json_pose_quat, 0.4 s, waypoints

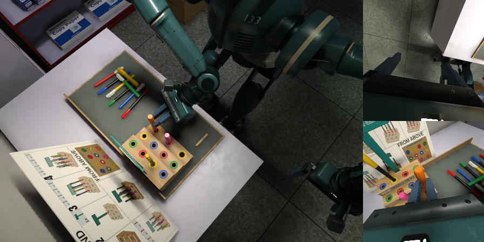R 479 22 138, 77 -29 -57, -35 -94 1, 14. L 337 473 188, 0 0 -100, 0 -100 0, 110. Base. Camera 598 267 824, -24 -25 -94, -70 72 -2
{"right": {"position": [0.479, 0.022, 0.138], "rotation": [0.087, 0.871, -0.155, 0.458], "gripper": 0.014}, "left": {"position": [0.337, 0.473, 0.188], "rotation": [0.000, -1.000, -0.001, -0.001], "gripper": 0.110}, "base": [0.000, 0.000, 0.000]}

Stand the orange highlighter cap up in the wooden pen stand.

{"right": {"position": [0.479, 0.023, 0.128], "gripper": 0.000}}
